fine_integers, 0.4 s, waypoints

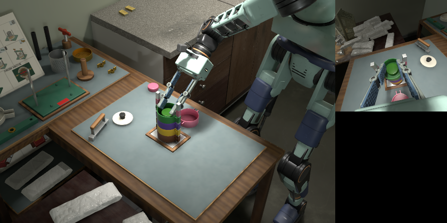R 546 -114 143, 77 12 -63, 16 -99 0, 38. Base. Camera 1164 635 955, -48 -59 -65, -78 63 0
54639,-11374,14306,-27692,-2169,-13157,3808,0,0,0

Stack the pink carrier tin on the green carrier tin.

53640,-11535,17032,-27703,-2156,-13138,3808,-3,4,0
